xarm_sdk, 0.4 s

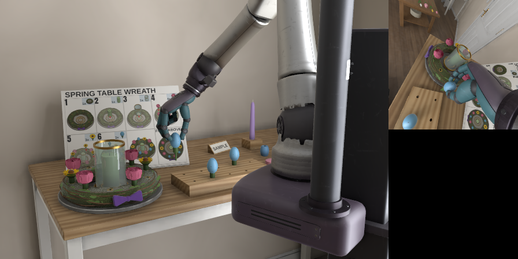R 495 -45 962, 0 0 -100, 57 82 0, 23, tips 15 27 125, 24 64 125, 6 65 125, -10 42 56, -22 41 51. Base. Camera -348 844 1273, 64 -74 -23, -76 -65 -1
arm.set_servo_cartesian([494.9, -45.5, 962.1, -179.9, -0.1, 145.2])
arm.set_gripper_position(200)
arm.move_thumb(15.2, 27.1, 124.6)
arm.move_index(23.7, 63.9, 124.9)
arm.move_middle(6.1, 65.4, 125.4)
arm.move_ring(-10.0, 42.2, 56.2)
arm.move_little(-21.6, 41.2, 50.8)
base.move(0.0, 0.0, 0.0)

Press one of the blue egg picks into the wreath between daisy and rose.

arm.set_servo_cartesian([521.4, 43.3, 948.1, -179.8, -0.1, 153.9])
arm.set_gripper_position(71)
arm.move_thumb(16.1, 40.3, 121.1)
arm.move_index(22.8, 58.3, 123.3)
arm.move_middle(5.6, 59.0, 122.6)
arm.move_ring(-10.3, 41.8, 56.5)
arm.move_little(-21.2, 41.3, 50.6)
